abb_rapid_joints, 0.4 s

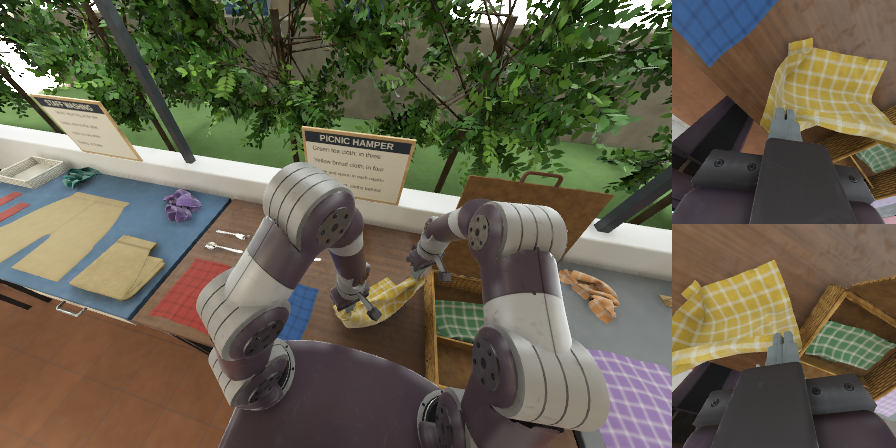R joints -7 22 34 89 1 35 -32, 454 -142 214, 0 1 -100, 62 -79 -1, 3. L joints -32 15 21 131 -2 13 76, 284 53 212, 0 0 -100, 68 -73 0, 2. Torso joints 808. Base. Head 15 48. Camera 18 20 882, 64 17 -74, 26 -97 0
T_ROB_R: MoveAbsJ [-6.6,21.9,33.7,89.1,0.8,35.2,-32.3], vmax, fine, tool0;
T_ROB_R: g_MoveTo 2.9;
T_ROB_L: MoveAbsJ [-31.6,15.4,20.9,130.5,-1.6,13.0,76.2], vmax, fine, tool0;
T_ROB_L: g_MoveTo 2.0;
Set_torso [807.8];
Set_base [0.0,0.0,0.0];
Set_head [15.0,48.1];

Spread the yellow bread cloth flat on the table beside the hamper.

T_ROB_R: MoveAbsJ [-4.2,20.9,37.0,92.6,0.9,29.5,-36.2], vmax, fine, tool0;
T_ROB_R: g_MoveTo 5.9;
T_ROB_L: MoveAbsJ [-37.4,18.0,23.8,130.4,-1.7,7.3,79.4], vmax, fine, tool0;
T_ROB_L: g_MoveTo 0.0;
